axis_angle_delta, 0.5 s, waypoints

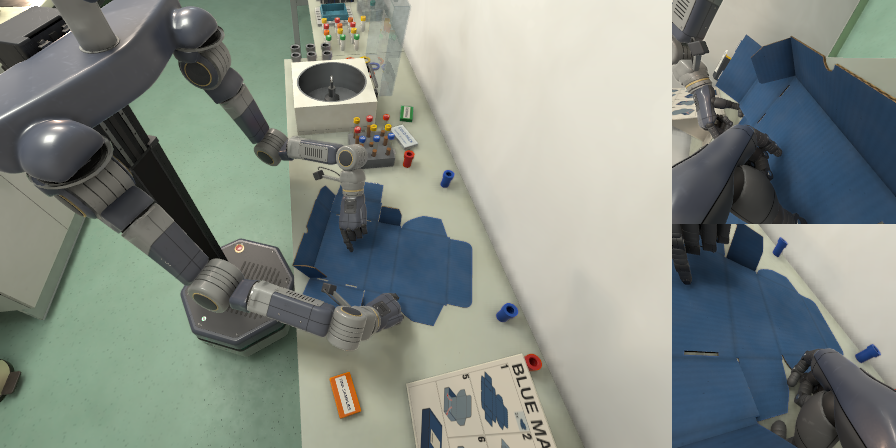R 636 -171 -2, 4 6 -100, 60 80 7, 27, tips 16 17 107, 16 76 108, 7 43 74, -10 40 66, -21 39 59. L 512 47 16, 23 1 -97, -4 100 0, 54, tips 11 -1 125, 13 -95 126, 6 -44 73, -10 -40 65, -22 -40 59. Base. Camera 604 -476 838, -15 55 -82, 97 26 0

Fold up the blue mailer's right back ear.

right position: 0.1 1.2 0.1; rotation: 0.85 -0.52 0.00 2.0; thumb: 0.0 0.0 0.0; index: 0.0 0.0 0.0; middle: 0.0 0.0 -0.1; ring: 0.0 0.0 0.0; little: 0.0 0.0 0.0
left position: -0.1 0.2 -1.8; rotation: -0.02 0.99 -0.14 1.4; gripper: 5.9; thumb: 0.3 0.5 -0.1; index: 0.2 -0.3 0.0; middle: 0.0 0.0 0.0; little: 0.0 0.0 0.0
base: 0.0 0.0 0.0
